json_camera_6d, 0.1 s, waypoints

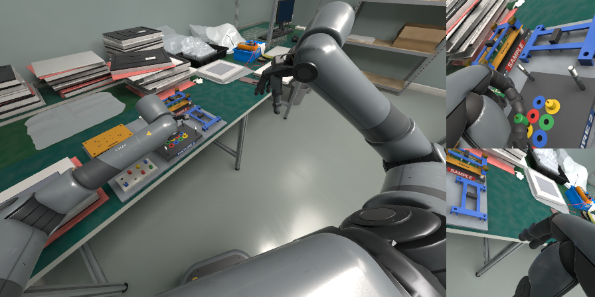R 146 -160 488, 0 66 75, -29 -72 63, 96, tips 17 -13 122, 29 106 123, 6 107 125, -18 107 121. L -212 -68 646, -2 64 77, 22 75 -62, 1, tips 17 -32 107, 25 -56 109, 6 -45 64, -13 -42 57. Base. Camera 527, 0 -66 -75
{"right": {"position": [0.146, -0.160, 0.488], "rotation": [-0.957, 0.219, -0.190, -0.290, -0.721, 0.629], "gripper": 0.096, "thumb": [0.017, -0.013, 0.122], "index": [0.029, 0.106, 0.123], "middle": [0.006, 0.107, 0.125], "ring": [-0.018, 0.107, 0.121]}, "left": {"position": [-0.212, -0.068, 0.646], "rotation": [0.976, -0.158, 0.152, 0.219, 0.750, -0.625], "gripper": 0.001, "thumb": [0.017, -0.032, 0.107], "index": [0.025, -0.056, 0.109], "middle": [0.006, -0.045, 0.064], "ring": [-0.013, -0.042, 0.057]}, "base": [0.000, 0.000, 0.000]}

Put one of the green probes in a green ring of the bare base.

{"right": {"position": [0.146, -0.160, 0.488], "rotation": [-0.957, 0.219, -0.191, -0.290, -0.721, 0.629], "gripper": 0.096, "thumb": [0.017, -0.013, 0.122], "index": [0.029, 0.106, 0.124], "middle": [0.006, 0.107, 0.125], "ring": [-0.018, 0.107, 0.121]}, "left": {"position": [-0.202, -0.062, 0.676], "rotation": [0.973, -0.171, 0.158, 0.232, 0.753, -0.616], "gripper": 0.000, "thumb": [0.018, -0.038, 0.105], "index": [0.025, -0.050, 0.106], "middle": [0.006, -0.045, 0.064], "ring": [-0.013, -0.041, 0.058]}, "base": [0.000, 0.000, 0.000]}
